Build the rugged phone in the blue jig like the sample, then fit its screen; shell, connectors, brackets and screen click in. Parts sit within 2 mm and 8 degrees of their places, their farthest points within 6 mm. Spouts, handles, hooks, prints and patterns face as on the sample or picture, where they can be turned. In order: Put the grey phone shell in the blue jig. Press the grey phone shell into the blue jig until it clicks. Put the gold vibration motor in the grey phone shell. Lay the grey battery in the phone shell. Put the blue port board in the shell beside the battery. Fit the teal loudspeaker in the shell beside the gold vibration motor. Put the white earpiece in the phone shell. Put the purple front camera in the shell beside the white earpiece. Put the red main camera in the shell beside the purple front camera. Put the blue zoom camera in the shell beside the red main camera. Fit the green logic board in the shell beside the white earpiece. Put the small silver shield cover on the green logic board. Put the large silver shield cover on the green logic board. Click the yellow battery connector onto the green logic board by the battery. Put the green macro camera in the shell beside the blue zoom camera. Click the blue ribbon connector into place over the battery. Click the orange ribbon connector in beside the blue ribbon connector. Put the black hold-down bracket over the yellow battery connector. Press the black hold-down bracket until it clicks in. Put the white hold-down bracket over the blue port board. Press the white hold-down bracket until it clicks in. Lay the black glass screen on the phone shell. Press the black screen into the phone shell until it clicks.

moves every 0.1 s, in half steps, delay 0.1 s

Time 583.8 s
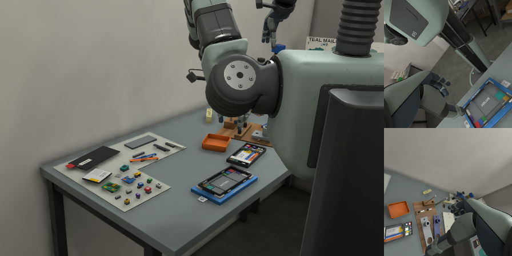C522 R561555564501600500491501600081t513490603i518589604m503590605r489590602e614499493 L530604513500600499424500565046t512496605i516423606m504454592r490451594e500503486

Li499495499m501503487r501505478
Lm500501494r500500492
Lm500500496r500500496
Lm500500497
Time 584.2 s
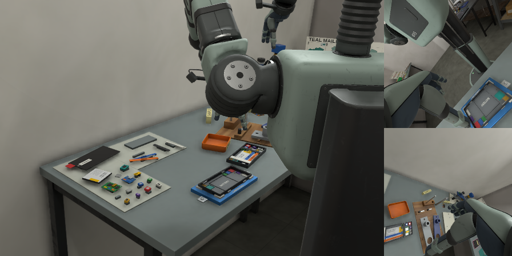C522 R561555564501600500491501600081t513490603i518589604m503590605r489590602e614499493 L530604513500600499424500565060t512510603i513410604m505464565r491467558e500503486

L499500496500498500500t501494501i500502501
L490506492500490500500t501491499i500505501
L476512487500480500500t500489494i500508500
L466516480500472500500t500489489i500510495
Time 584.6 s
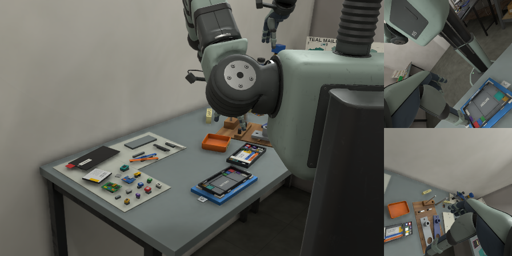C522 R561555564501600500491501600081t513490603i518589604m503590605r489590602e614499493 L529604513500600499422500563054t513505604i513413605m505464563r491466556e499503485

L459518477502466500500t500489488i500510491
L457520478502464500500t501489492i500509488
L459520477500464500500t500489496i500509491
L459520477500464500500t500490499i500509496
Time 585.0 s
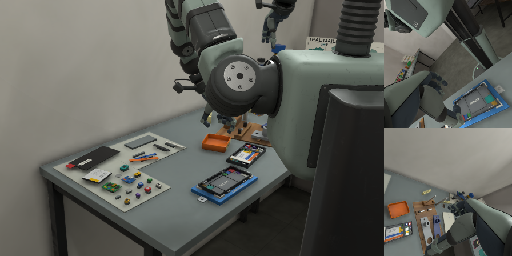C522 R561555564501600500491501600081t513490603i518589604m503590605r489590602e614499493 L521609508500600500409500542031t513490592i513428596m505464563r491466556e490504480

L460520479500466502500t500496500i501509499
L459520477500466502500i501505500
L459520477500464500500i500505500
L459520477500464500500i500504500
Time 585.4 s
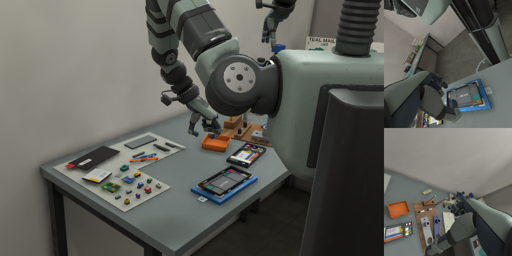C522 R561555564501600500491501600081t513490603i518589604m503590605r489590602e614499494 L511614504500600500401500515018t514482591i514438592m505464563r491466556e481505474

L459522477500466500500t500499500
L459522477500466500500t500497500i500501500
L459522477500464500500t500493498i501508497m500500499r500500499
L460522479500464502500t500499500i500501500m500499500
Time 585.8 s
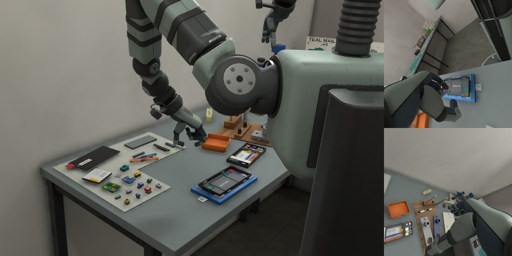C522 R561555564501600500491501600081t513490603i518589604m503590605r489590602e614499494 L502619499501600500401501488016t514481591i514442592m505464563r491466556e473508467

L459524477500466502500t500498499i500502499m500499500
L459524477500466500500t501501500i500497501m500500501
L459526477500464500500
L461526477500464500500i500498501r500500501
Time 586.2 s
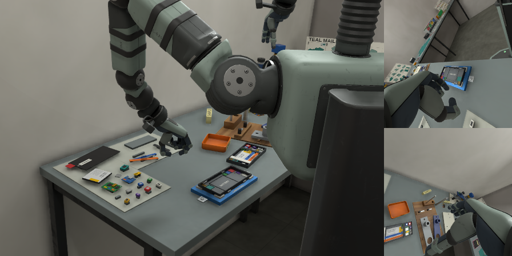C522 R561555564501600500491501600081t513490603i518589604m503590605r489590602e614499494 L492624495500600500408500461011t514478590i515445591m505463562r491466555e465512460

L461526477500466500500
L460526479500466502500e485518489
L460526479499464502500e486520495
L459528477500464500500e484524494
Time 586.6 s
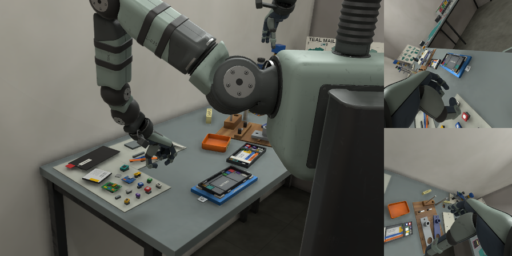C522 R561555564501600500491501600081t513490603i518589604m503590605r489590602e614499494 L482630491500600500422500438013t515478590i515443592m505463563r491466556e461517455

L461528477500466500500e484528496
L461528477500466500500e483528488
L459530477500464500500
L459532477500464500500
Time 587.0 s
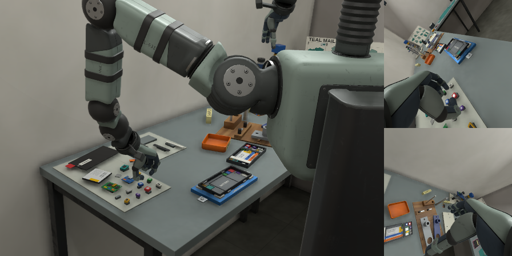C522 R561555564501600500491501600081t513490603i518589604m503590605r489590602e614499494 L473637486500600500442500419013t515478590i515443592m505463563r491466556e457522453

L462532479500466502500
L467536481500470502500
L473538484500476502500
L487532489500488500500
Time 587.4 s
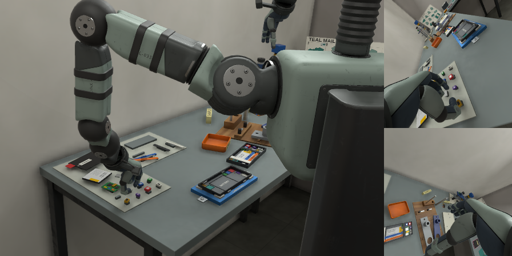C522 R561555564501600500491500600081t513490603i518589604m503590605r489590602e614499494 L464645482500600500465500406013t515478590i515443592m505463563r491466556e453530447

L497522497500496500500
L502510500
hold
hold
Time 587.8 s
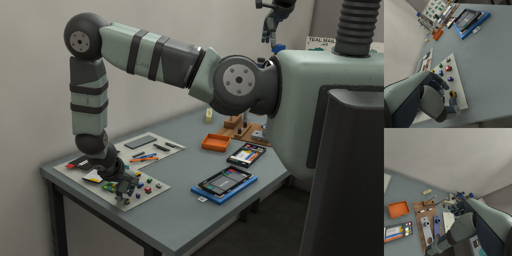C522 R561555564501600500491501600081t513490603i518589604m503590605r489590602e614499494 L462650481500600500471500404013t515478590i515443592m505463563r491466556e451536445

hold
L502504501500502500500t500498501i500502500
L501508504t500496501i500505500
L500506502502502500500t500496500i500505500
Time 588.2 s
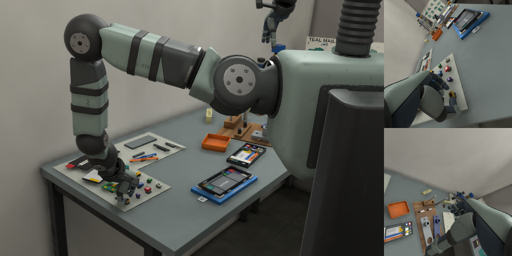C522 R561555564501600500491501600081t513490603i518589604m503590605r489590602e614499494 L462651481500600500470500405011t515478591i515444592m505463563r491466556e450536445

Lt500497500i501505500
Lt500498500i501505500
Lt500498500i501505500
Lt500498500i500505500
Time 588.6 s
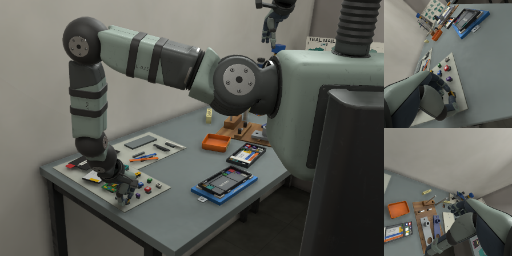C522 R561555564501600500491501600081t513490603i518589604m503590605r489590602e614499494 L462652482501600500469500405004t515474591i516450592m505463563r491466556e450538445

Lt500501499i500501499
Lt500498498i500503498m500500498r500500498
Lm500500497
Lt500496499i500503499r500500497
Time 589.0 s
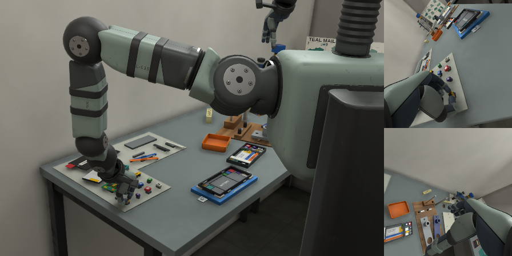C522 R561555564501600500491501600081t513490603i518589604m503590605r489590602e614499494 L462652482501600500469500405004t514474590i515452592m505463562r491466555e450538445

Li501504499m500500497
L503496497r500500498
L503482497m500500497r500500498
L506468500499500502500r500500498
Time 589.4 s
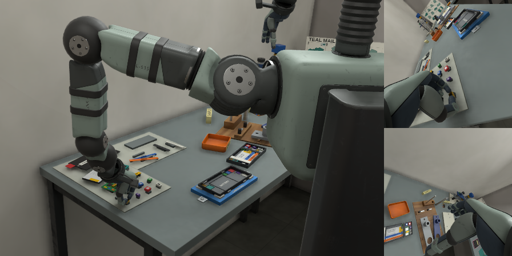C522 R561555564501600500491501600081t513490603i518589604m503590605r489590602e614499494 L462651481501600500469500405004t514474591i516452592m505463558r491466552e450537445

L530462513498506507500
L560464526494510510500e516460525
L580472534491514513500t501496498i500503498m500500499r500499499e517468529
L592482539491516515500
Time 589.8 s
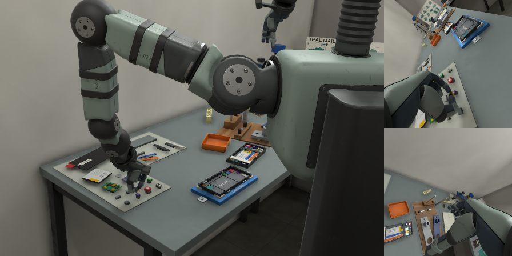C522 R561555564501600500491500600081t513490603i518589604m503590605r489590602e614499494 L471644486495600497464495407004t514474591i516452592m505463557r491466551e453529449

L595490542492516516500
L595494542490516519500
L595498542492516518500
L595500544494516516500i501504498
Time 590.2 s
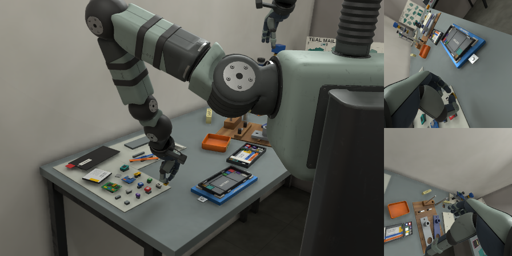C522 R561555564501600500491500600081t513490603i518589604m503590605r489590602e614499494 L491642494481598491454483413001t515472590i516454591m505463556r491465550e457528460

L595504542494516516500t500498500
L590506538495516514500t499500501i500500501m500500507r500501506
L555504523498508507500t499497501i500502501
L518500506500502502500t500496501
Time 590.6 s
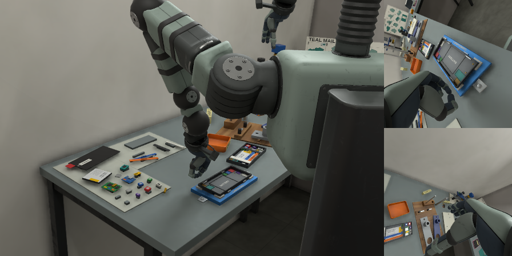C522 R561555564501600499491501600081t513490603i518589604m503590605r489590602e614499494 L509644503469594490446474420000t515470590i516456591m505464560r491466553e476527488

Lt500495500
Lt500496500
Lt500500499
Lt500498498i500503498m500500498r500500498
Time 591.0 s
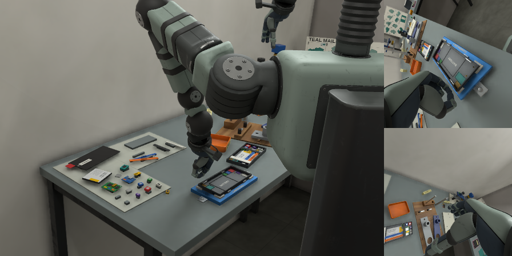C522 R561554563501600500491500600081t513490603i518589604m503590605r489590602e614499493 L509644503469594490446474420000t515466591i516457592m505463563r491466556e479527490

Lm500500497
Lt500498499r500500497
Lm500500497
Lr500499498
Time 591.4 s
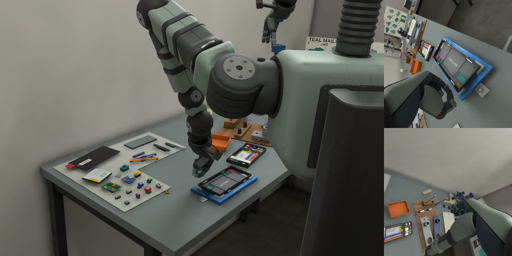C522 R561555564501600499491501600081t513490603i518589604m503590605r489590602e614499493 L510644503469594490446474420000t514467590i516458591m506463560r491466553e479527490

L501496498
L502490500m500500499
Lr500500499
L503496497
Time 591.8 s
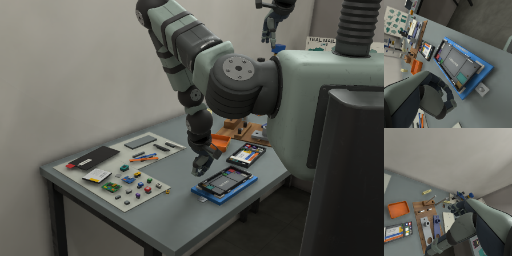C522 R561555564501600500491500600081t513490603i518589604m503590605r489590602e614499493 L509643503469594490446474420000t514467590i516458591m506463558r491465552e479526490

hold
L501498498
hold
L502496500t501500500i500500499r500500501
L502490500t500505500i499493500m500500502r500501502
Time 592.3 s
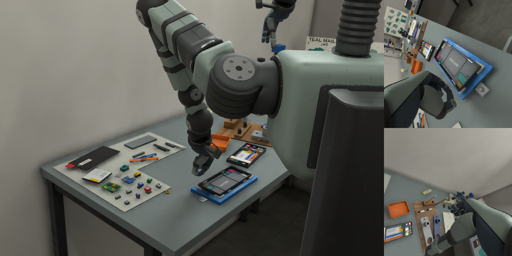C522 R561555564501600500491501600081t513490603i518589604m503590605r489590602e614499493 L509642503469594490446474420000t514467590i516458591m506463558r491465551e479526490

Lt500510501i498487501r500501504
Lt499511502i498487501
L501498498t500507501m500500502
Lt500503500m500500503r500500501
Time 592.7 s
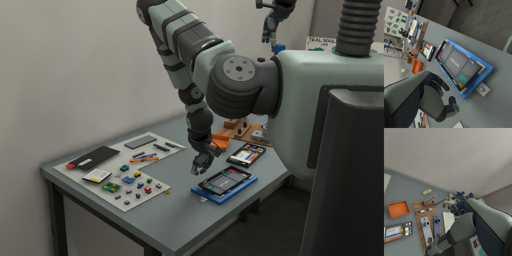C522 R561555564501600500491501600081t513490603i518589604m503590605r489590602e614499493 L509641503469594490446474420010t514477591i514445592m506463559r491466555e479525489

Lt500501499
hold
hold
L493500496501512496500i500501500
L484500492502526493500t501495499i501505498m500500499r500500499
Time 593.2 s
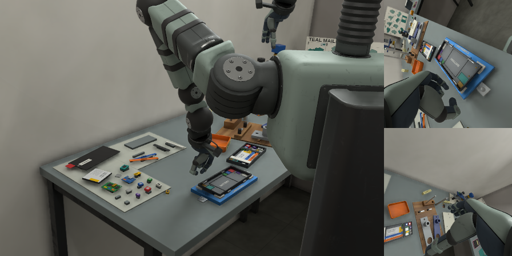C522 R561555564501600500491501600081t513490603i518589604m503590605r489590602e614499493 L509641503469594490446474420013t514478590i514443592m506463562r491466555e479525489

L477502489502532491500t500499500i500502500m499500500r501500500
L473502490501534489500t501496499i501504499
L475502492501536487500t500501501i500499501m500500501r500500501
L477502491501536487500
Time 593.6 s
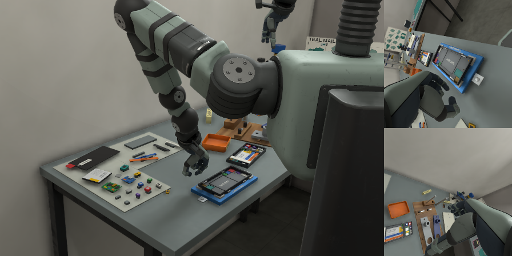C522 R561555564501600500491500600081t513490603i518589604m503590605r489590602e614499493 L505642502474597497428479434008t515476590i515446591m505463562r492466555e466527478

L475504492500536490500
L475504492498534490500
L475504492497534488500
L475506492497534488500
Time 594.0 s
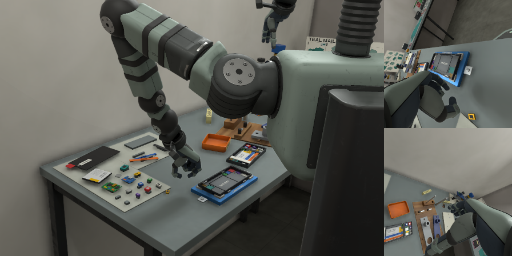C522 R561555564501600500491501600081t513490603i518589604m503590605r489590602e614499494 L499643501483599503411486456010t514477591i515445592m505463563r492466556e462528471

L475508492496534491500
L475508492496536491500
L477508491494536491500
L478510493494534491500
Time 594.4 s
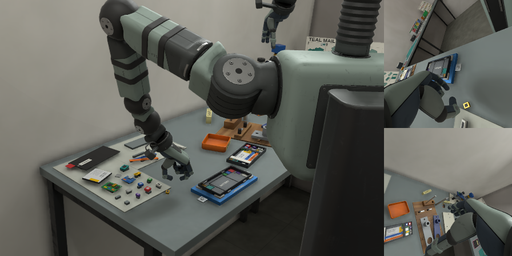C522 R561555564501600500491500600081t513490603i518589604m503590605r489590602e614499493 L493645499493600504402493482010t514477591i515445592m505463563r492466556e462530472

L478518495494530491500
L482528494494526493500
L491528496497516497500
L499522496
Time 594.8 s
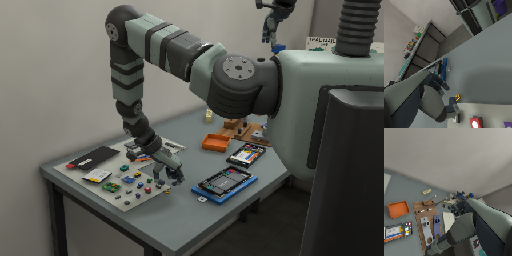C522 R561555564501600500491500600081t513490603i518589604m503590605r489590602e614499493 L489650498500600500400500505010t514477591i515445592m505463563r492466556e464535478

L501512498500500500500e496516501
Le495510497
hold
hold
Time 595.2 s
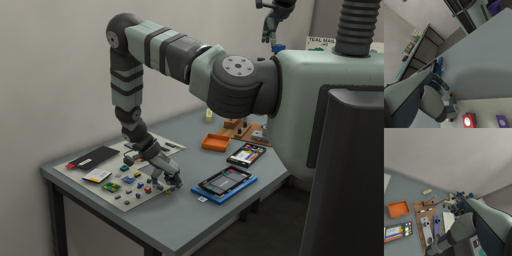C522 R561555564501600500491500600081t513490603i518589604m503590605r489590602e614499493 L488653498500600499400500508010t514477591i515445592m505463563r492466556e463539479

hold
hold
L504504499500498500500t500496500i500504500
L506510500t500495500i500505500
L506508499500498500500i500505500
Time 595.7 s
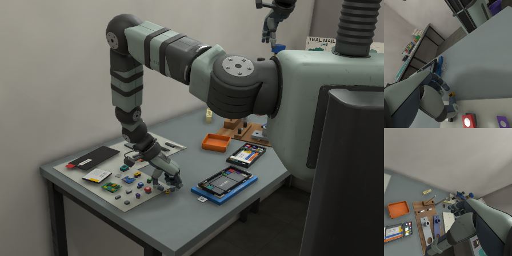C522 R561555564501600500491501600081t513490603i518589604m503590605r489590602e614499493 L488654498500600499400500507007t514475591i515447592m505463563r492466556e463539479

Li501506500
Li501506500
Lt500499500i501506500
Lt500497499i501505499
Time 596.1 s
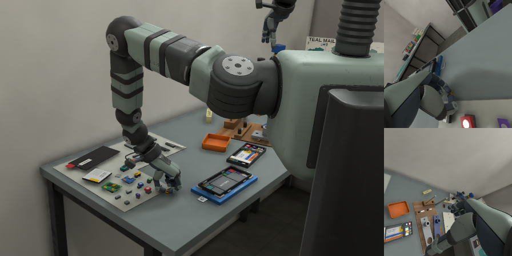C522 R561555564501600500491501600081t513490603i518589604m503590605r489590602e614499493 L489655498500600499400501506001t514472591i516453592m505463563r492466556e463541480

Lt500499498i500502498m500500499r500500499
Lt500497497i500503497m500500497r500500498
Lt501497498r500500497
L502496500t501495498i501504498m500500497
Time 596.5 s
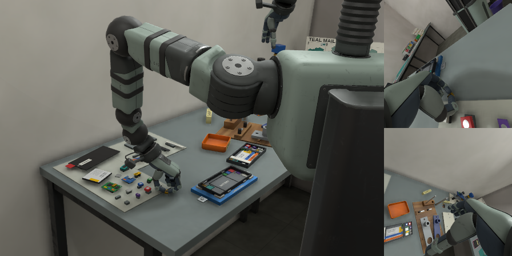C522 R561555564501600500491501600081t513490603i518589604m503590605r489590602e614499493 L489655498500600499400500506001t514473590i516454592m505463561r492466554e463541480

L501482498m500500497r500500498
L504466499500500502500
L515454501497506505500m500500498r500500498
L526450504492514510500
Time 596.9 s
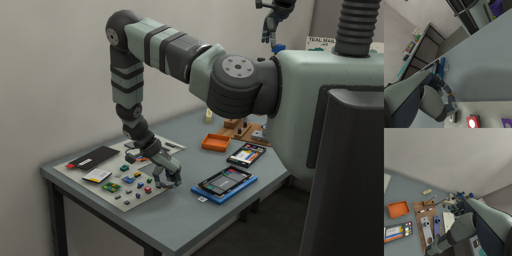C522 R561555564501600500491501600081t513490603i518589604m503590605r489590602e614499493 L489650499500600499400500507001t514472590i516454592m506463557r492466552e463537479

L537462507489520515500
L546480509490524517500m500500499r500499499
L549490508490526519500
L548494509490526519500
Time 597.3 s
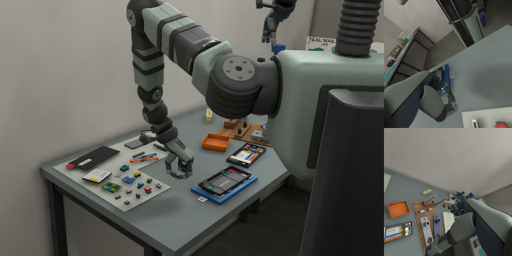C522 R561555564501600500491501600081t513490603i518589604m503590605r489590602e614499493 L497643500487599493403489523001t514472590i516454592m506463556r492466550e474528486

L547498507491526521500
L549500506493526520500
L549500506493526520500
L547502507495526522500e579504534
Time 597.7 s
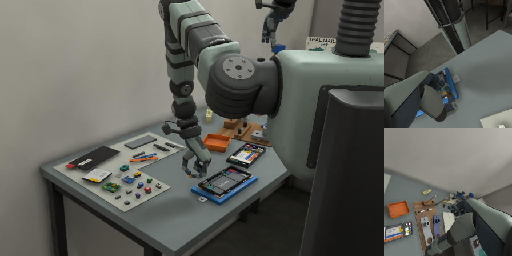C522 R561555564501600500491501600081t513490603i518589604m503590605r489590602e614499493 L506643502470595491413477543001t514472590i516454592m506463556r492465550e491525497

L547508507497524521500
L540514504496520517500
L525516502499512511500
L510518500
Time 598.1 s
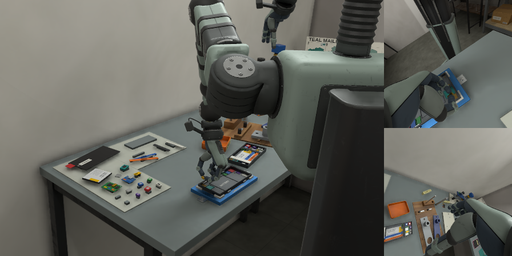C522 R561555564501600500491501600081t513490603i518589604m503590605r489590602e613499493 L515645504456589494426467558001t514472590i516454592m506463556r492465550e508527504

L500512498500502500500
hold
hold
hold
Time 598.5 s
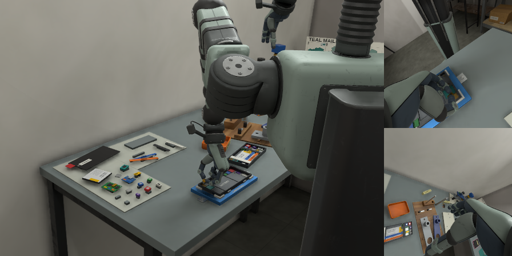C522 R561555564501600500491501600081t513490603i518589604m503590605r489590602e614499493 L515648504455589495427466559001t514472590i516454592m506463556r492465550e511529505

L503504495497496503500
L503508495493494506500
L501508498
L500506498
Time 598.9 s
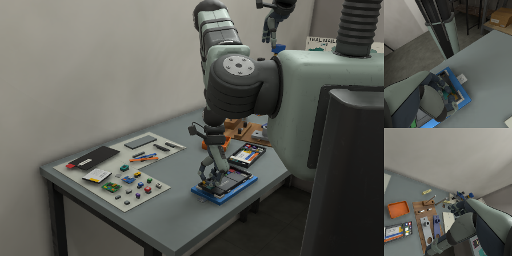C522 R561555564501600500491500600081t513490603i518589604m503590605r489590602e614499493 L515649503453588491426466558001t514472590i516454592m506463556r492465550e511531506

L500504498
hold
L500500498
L498500499
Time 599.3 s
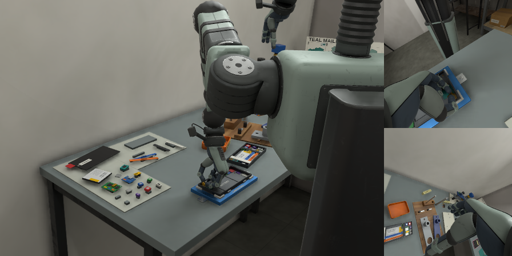C522 R561555564501600500491501600081t513490603i518589604m503590605r489590602e614499493 L515650503453588491426466558001t514472590i516454592m506463556r492465550e511532506

L500502498
L502502500
hold
hold
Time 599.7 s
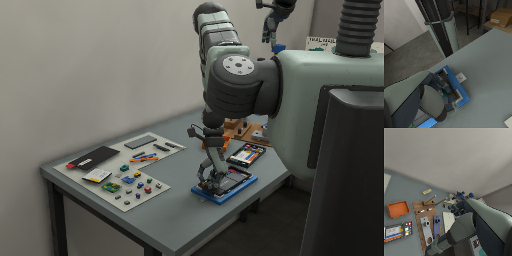C522 R561555564501600500491501600081t513490603i518589604m503590605r489590602e614499493 L514650503453588491426466558001t514472590i516454592m506463556r492465550e511533506

L503500497
L504500499
hold
hold
hold
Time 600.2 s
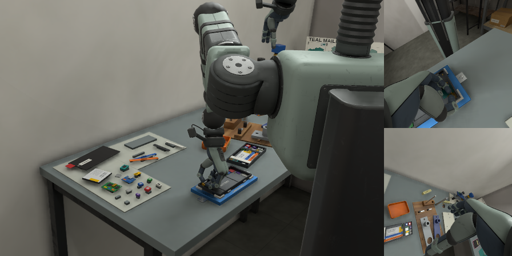C522 R561555564501600500491500600081t513490603i518589604m503590605r489590602e614499493 L515650503453588491426466558001t515472590i516454592m506463556r492465550e511533506

hold
Lt500498499i500502499
Lt499500500i500501500
Lt500501500i500499500
hold
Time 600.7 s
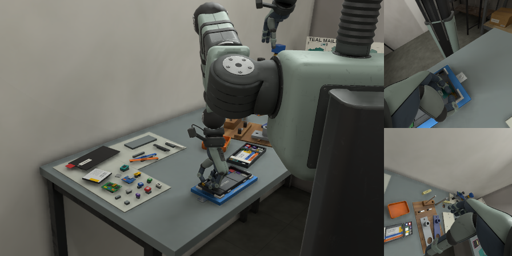C522 R561555564501600500491501600081t513490603i518589604m503590605r489590602e614499493 L515650504453588491426466558001t514473591i516454592m506463556r492465550e511533506

Lt501502500i500498500
Lt500502500i499494500m500500503r500501503
Lt500501500m500500505r500501504
Lt500499500r500500504
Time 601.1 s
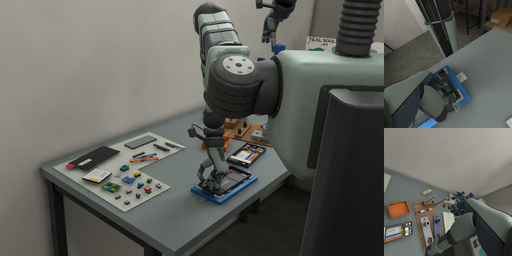C522 R561555564501600500491501600081t513490603i518589604m503590605r489590602e614499493 L515650503453588491426466558005t515475590i515450592m506463558r492466552e512533506

L501498498m500500503
L501496498
L501492498m500500501r500500501
L501490498
